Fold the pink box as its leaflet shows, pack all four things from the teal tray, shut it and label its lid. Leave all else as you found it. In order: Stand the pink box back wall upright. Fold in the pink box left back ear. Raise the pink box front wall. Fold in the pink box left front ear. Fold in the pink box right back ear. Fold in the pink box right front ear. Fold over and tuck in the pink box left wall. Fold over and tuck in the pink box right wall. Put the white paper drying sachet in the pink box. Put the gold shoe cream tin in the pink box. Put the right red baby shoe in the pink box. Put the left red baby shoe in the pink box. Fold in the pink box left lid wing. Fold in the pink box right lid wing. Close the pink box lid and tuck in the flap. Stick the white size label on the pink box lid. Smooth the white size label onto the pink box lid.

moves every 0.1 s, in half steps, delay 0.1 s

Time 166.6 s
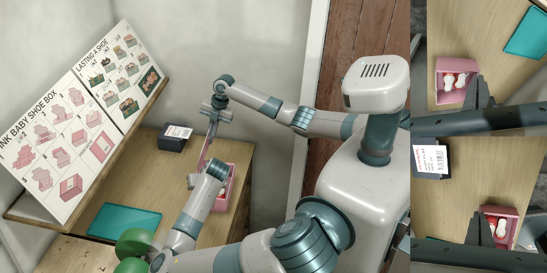C538 R493778594475596491592521466002e583728558 L482782526472583548404481478002e469744417

R510500493496528502500 L510502501506476500500
R515502491492540504500 L516502503508466502500
R517502489492544504500 L520504505508462500500
R517502487490546503500e517534483 L522504505508460500500
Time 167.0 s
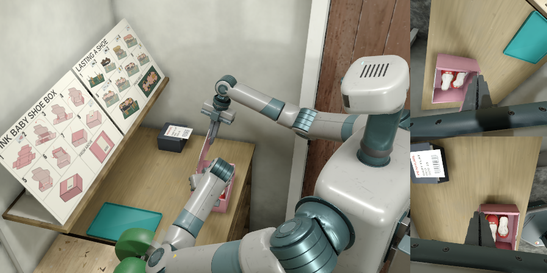C538 R494778593473596492586521454002e586731558 L483782527467582547407482467002e469743420

R515502487490546503500 L520502507508460500500
R513502485490548503500 L520504507508460500500
R513502485490546503500 L517504509508462500500
R511502483490546503500 L517504509508462500500e550516543
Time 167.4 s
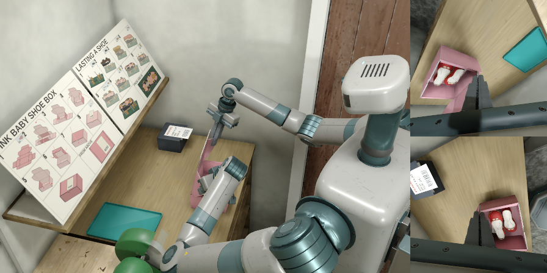C538 R497779591468595495570520432002e590737555 L486783528457579542418484445002e478748426

R511502483490546503500 L517504509510462501500
R509502481490546503500 L515502511510462501500e560520542
R509500481490546501500 L515502511510462501500e564520540
R507500480488546501500 L515502513510462499500
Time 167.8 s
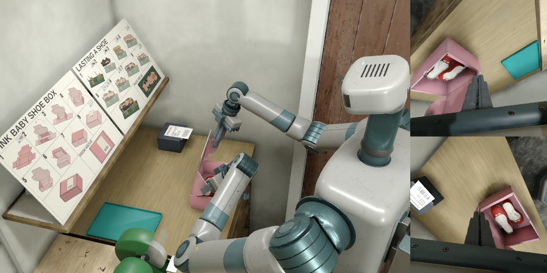C538 R498780589464593498549517414002e594743552 L489783530447577536432487427002e487751432

R507500480488546501500 L515502513510464501500
R505500478488544503500 L513504515510464501500
R505500478488544503500 L511504515510464501500
R503500478488544503500 L511504515510462501500
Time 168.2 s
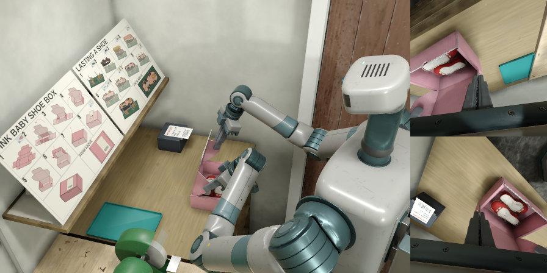C538 R500780587462592502523512403002e596748548 L491784532440575527450492414002e497754439

R501500478488544503500 L509502515510462501500
R499500478488544503500 L509504515510464503500
R499500478488544503500 L509506515512466505500
R503504478489538509500 L511512511511476515500
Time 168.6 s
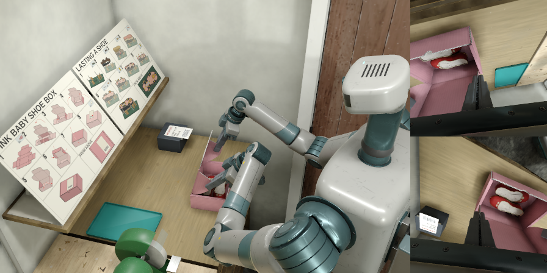C538 R500781584460591506497505400002e596753542 L492784535435574518471498404002e506753446

R509510481493530520500 L516518505510486527500
R515516483498516530500 L516524499510496535500
R521522485504506536500 L516528497508500539500e526512500
R521526487506500540500 L514530497508502537500e524508501
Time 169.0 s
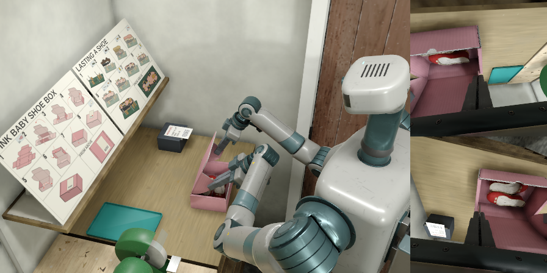C538 R501782582451586511477500403002e601761535 L494786537424564514483502401002e513754449

R519526489508498541500 L512530497506502536500e522502507
R513518491506498530500 L508522496504502526500e516498507
L504514498
R502502492502498506500
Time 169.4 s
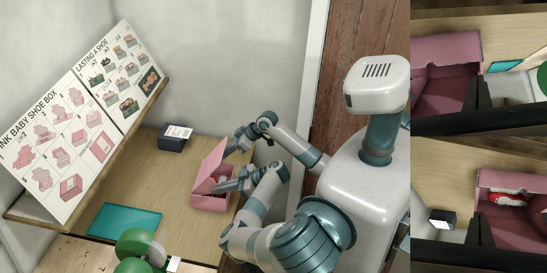C538 R505787581433572515476498403002e614769525 L496791536412545517483502402002e517755449

R498498494
hold
hold
R498498494500496500514
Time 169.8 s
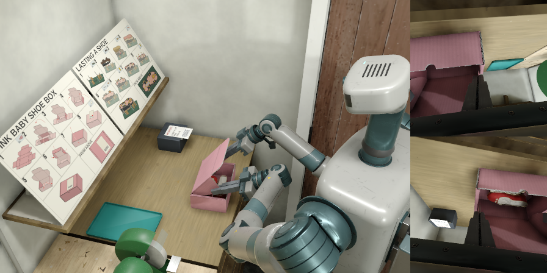C538 R505787581431571516475498403002e616770524 L496791536411543517482503402002e517755449

hold
hold
L500502498
R512484495
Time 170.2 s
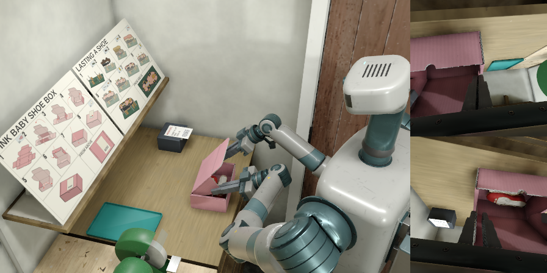C538 R505787580431571515477498403016e616770524 L496791536411543517482503402002e517755449

R541454488e526500504
R567426486504496498500e543494517
R577412491510486495500e550480537
R568414500519478489500
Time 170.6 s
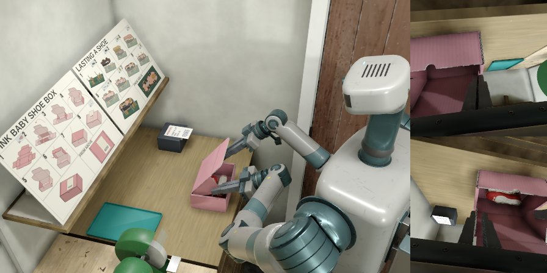C538 R512780579431571515478499402016e620770524 L496791536411543517482503402002e517755449

R554422509523470485500
R543432513527466484500
R535438510527464486500
R526442502529464488500
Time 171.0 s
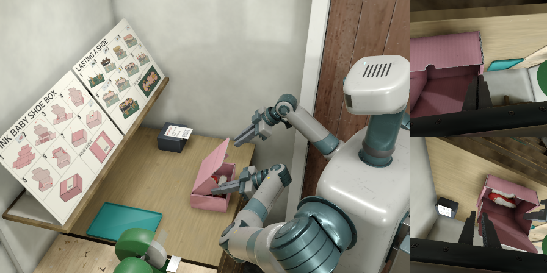C538 R521767581435574514495514401016e627763535 L496791536411543517482503402002e517755449

R516448493529464490500
R507456482531464492500
R499460478530464494500
R494464472530464496500
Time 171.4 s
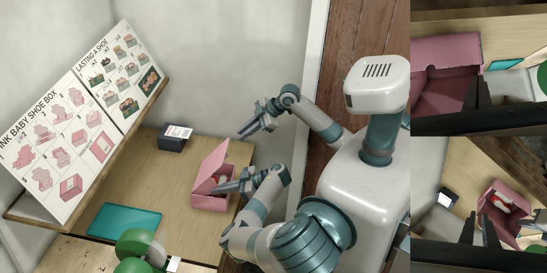C538 R524759580436576514516531406016e631756544 L496791536411543517482503402002e517755449

R492462469530464496500
R490464469530464496500e501480520
R488466469530464496500e497480522
R482472469528464496500
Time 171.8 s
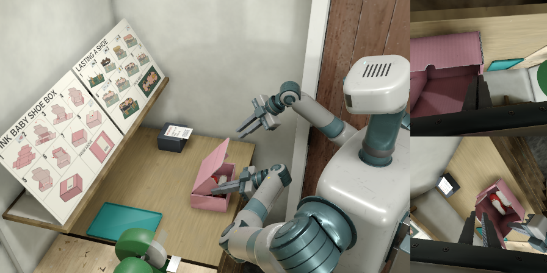C538 R522753575436575514536546419016e633752548 L496791536411543517482502402002e517755449

R474476468528464494500
R466486470527464490500
R456492471525464487500
R448500473525464485500
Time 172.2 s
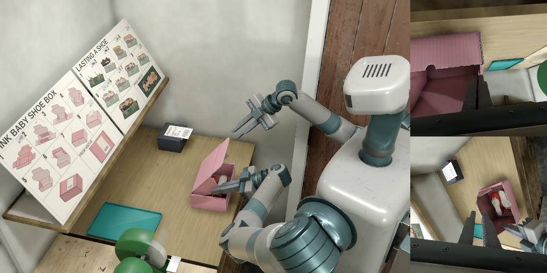C538 R518750571436576513553556436016e630748552 L496791536411543517482502402002e517755449

R444504473523462483500
R442506472525462481500
R441506474523464481500
R441506474525464483500
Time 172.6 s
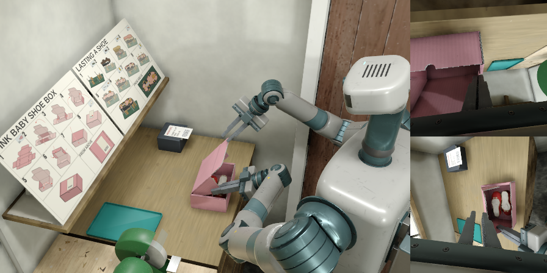C538 R508751567442581511571557458016e620743556 L496791536411543517482502402002e517755449

R441506474525464483500
R449504475521468485500
R469502484
R486498491
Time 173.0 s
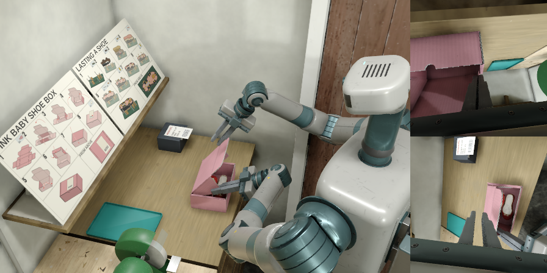C538 R499752563448585511582553480016e608739559 L496791536411543517482502402002e517755449

R498498496502498500500
hold
hold
R500498498500500500540
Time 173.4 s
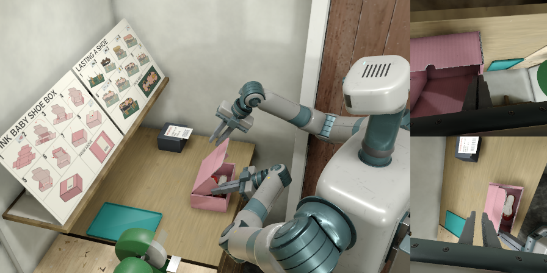C538 R498752563448585511583553483016e606738559 L496791536411543517482502402002e517755449

R500498498500500500540
R500498498500500500540
R500498498500500500519
hold
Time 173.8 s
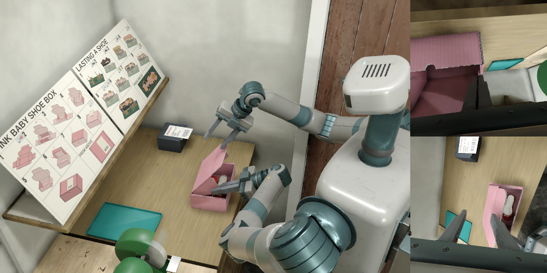C538 R498752563448585511583553483071e606738559 L496791536411543517482502402002e517755449

hold
R502500496
R518518493498500496500e512512493
R541540488498502492500
R549558487497502488500
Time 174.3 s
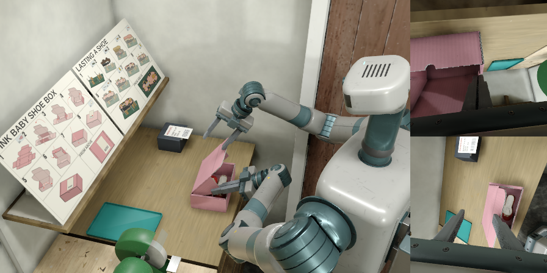C538 R499753563448585511583553483071e606738559 L496791536411543517482502402002e517755449

R545564489497500484500
R531566492495500476500
R516568493494500468500
R502570496492500459500
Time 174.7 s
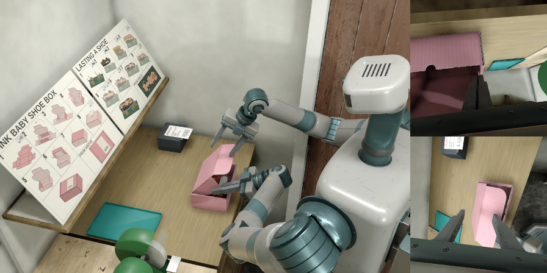C538 R505763561455589509587546481070e611741558 L497792537411542518481503402002e517755449

R492566498493500457500
R486560499491500455500e408472499
R482552499491500455500e404458502
R478546501491500455500e399444506
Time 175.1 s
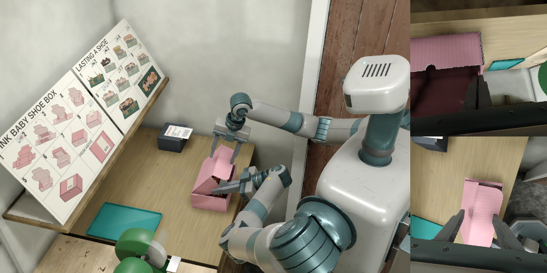C538 R505774561477597505595524480070e600739557 L496792537411543519481503402002e517755449

R476540501491500457500e396438502
R476536503493500457500e392434496
R476528503492500459500e393436486
R486524501494500470500e419454485
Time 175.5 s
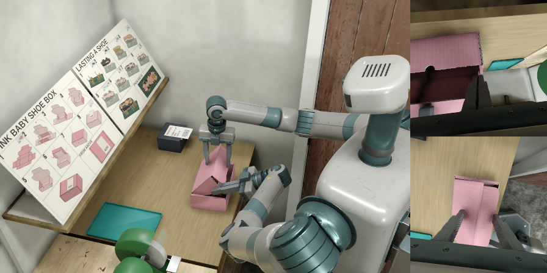C538 R501781562503600499598497479071e582729558 L496792536411543517482502402002e517755449

R492518500497500484500
hold
R500514498500500500496
hold
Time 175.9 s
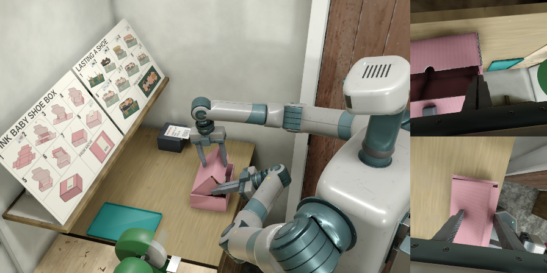C538 R499782562516599497597484480073e572722556 L496792536411543517481501402002e517755449

hold
hold
hold
hold
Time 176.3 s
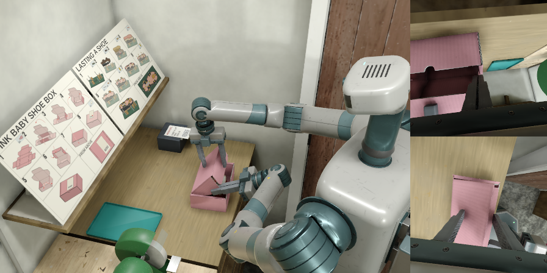C538 R498783563515599497597485480070e573722556 L496792536411543517482502402002e517755449

R504508496
hold
hold
L500498498500500498511
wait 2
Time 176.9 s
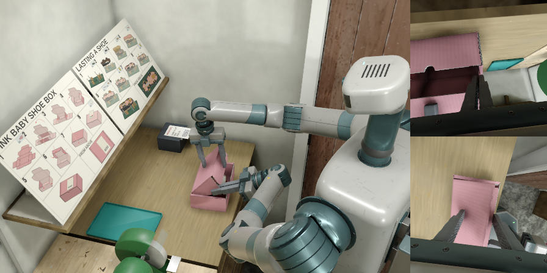C538 R498783563515599497597484480070e573723556 L496792536411543517482501402013e517755449

hold
Le492490508
Le475474519
Le462458530
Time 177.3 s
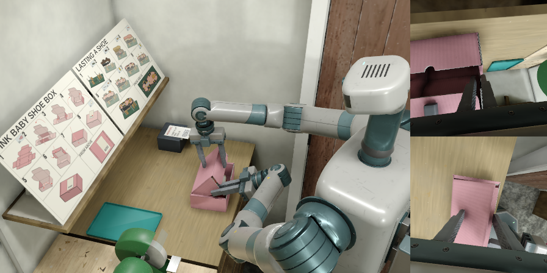C538 R498783563515599497597484480070e573723556 L496792536412544517482502402013e517755449

L500498500e456446537
Le458440540
Le461438542
Le467436542
